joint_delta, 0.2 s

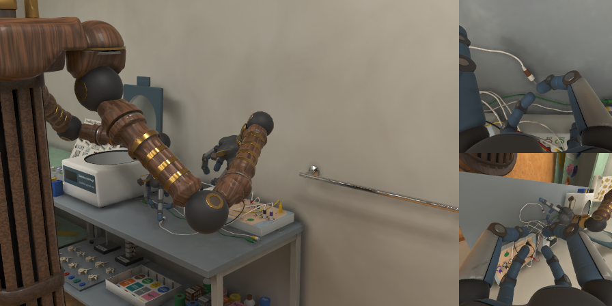R joints 85 49 -82 121 96 -92 -10, 517 -252 272, 0 71 -71, 71 49 50, 44, tips 0 -32 179, 32 0 179, 0 32 179, -32 0 179. L joints 45 59 -104 108 56 -87 23, 568 108 42, 1 0 -100, -71 71 -1, 11, tips 0 16 163, 146 0 158, 0 -15 163, -144 0 159. Torso joints 431. Base. Camera -650 -1413 755, 71 66 -24, 68 -73 -1

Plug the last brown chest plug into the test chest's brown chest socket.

R500500500500500500500499t500500500i500500500m500499500r500500500 L500499500499499500502501t500500500i500500501m500499501r499500499 B500500500
